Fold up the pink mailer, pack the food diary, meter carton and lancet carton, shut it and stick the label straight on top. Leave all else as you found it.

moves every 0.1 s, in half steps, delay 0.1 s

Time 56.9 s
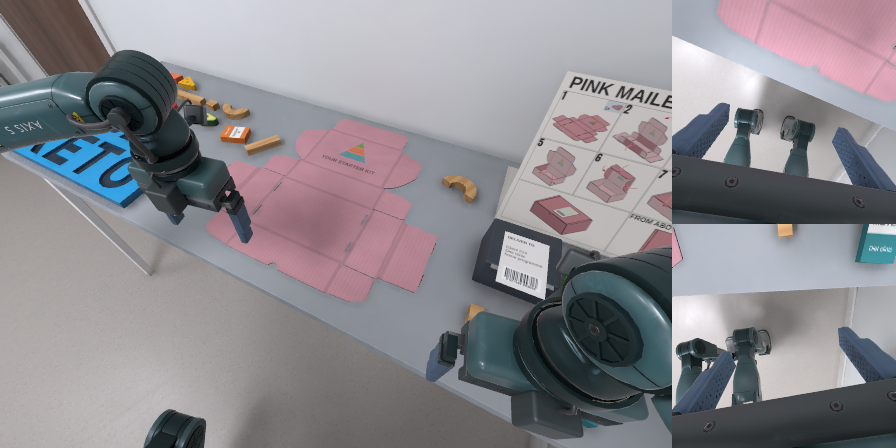C553 R536590266500600500596500471110e549533192 L449591321501600500596499471110e375549314

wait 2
R503500499502502501500
R503502497501504503500
R507504494502506505500
R509506493503508508500e504520484
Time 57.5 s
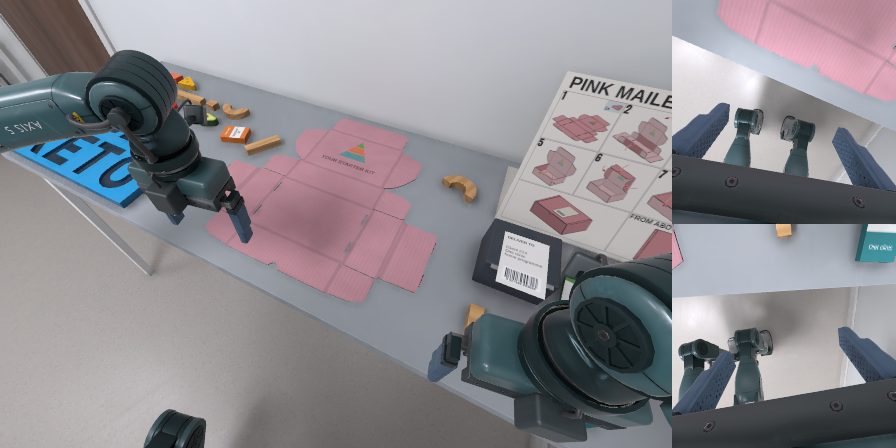C553 R537590266498600501595502469110e550535190 L449591321501600500596499471110e375549314

R509506493503510508500
R509508493505512510500
R507514492506512513500
R504518495505512515500e509546482
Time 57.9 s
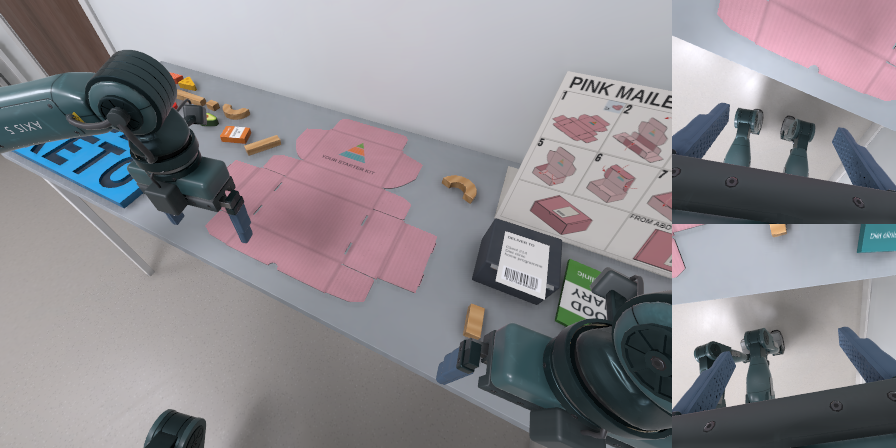C553 R539591264492600505592510462110e551540187 L449591321501600500596499471110e375549314

R500518500505510515500
R494520504506510517500e509554495
R490524509505508519500e510564502
R485526516503506519500e512566509
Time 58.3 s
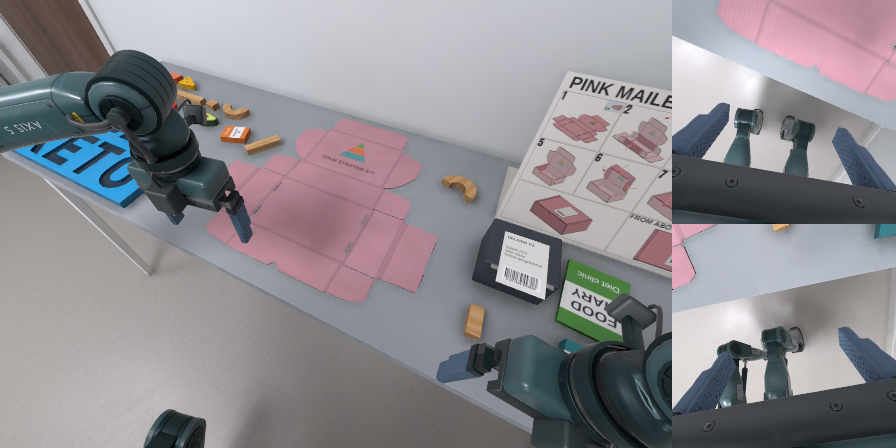C553 R538596265478597511586525455110e554555185 L449591321501600500596499471110e375549314

R480524524504504517500e509564521
R471522530502500516500e509564532
R462520537502496516500e507558542
R457516543501494513500e506548552
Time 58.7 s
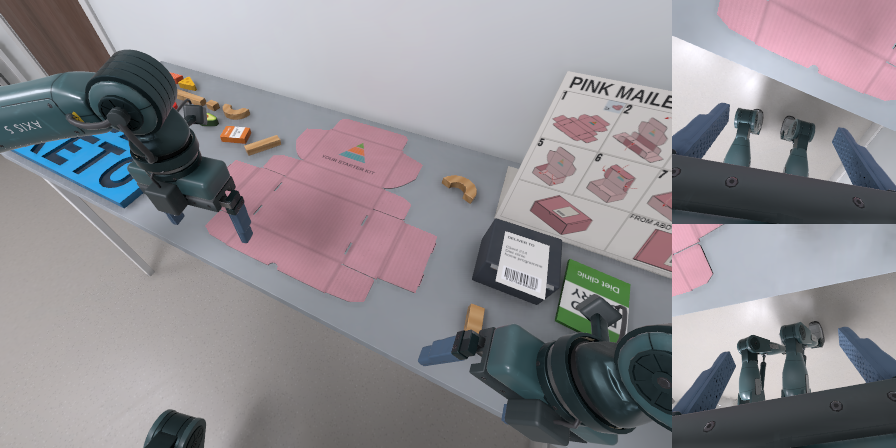C553 R532601271465593513581537455110e555569191 L449591321501600500596500471110e375549314

R458512546498494510500e503544563
R459508549496492505500e502532567
R458504548496490500500e499520575
R456498547497490497500e496508576
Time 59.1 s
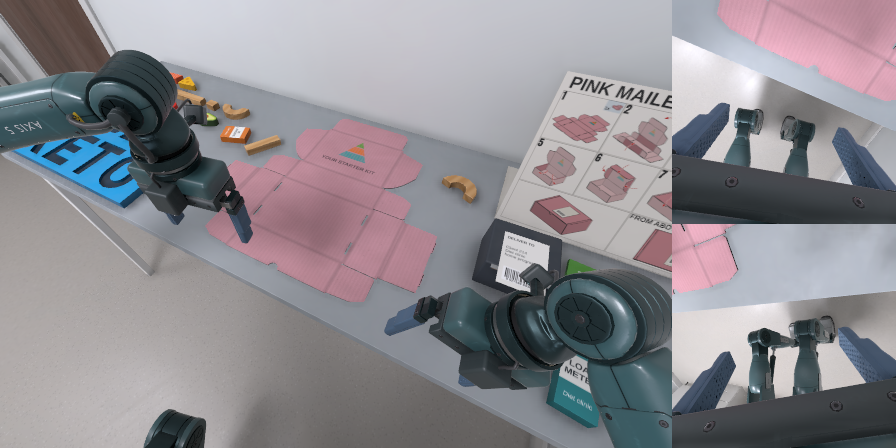C553 R523603281461591509582539459110e556576206 L449591321501600500596500471110e375549314

R456494547497490492500e494496577
R457490545496488488500e491486578
R460486542497488486500e488480575
R463482539498490484500e486476568
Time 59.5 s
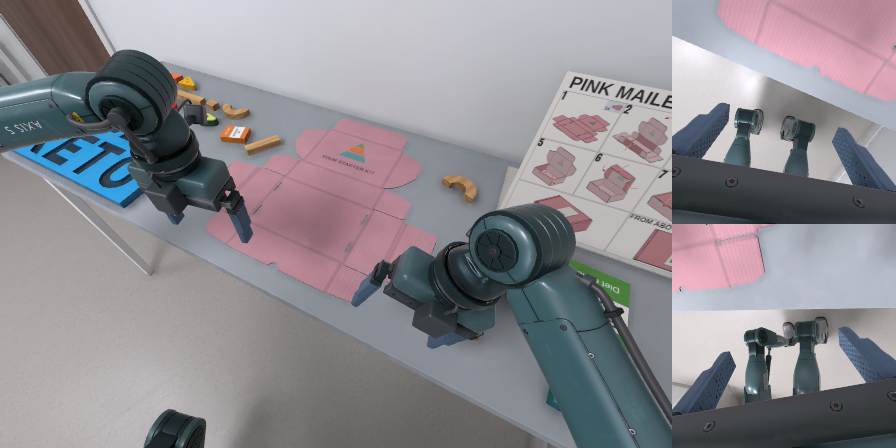C553 R514601291467595503588531465110e554574223 L449591321501600500596500471110e375549314

R469480535498492482500e484470563
R472480532499492480500e485462554
R478480528500494478500e482460551
R486480525500496478500e484464541
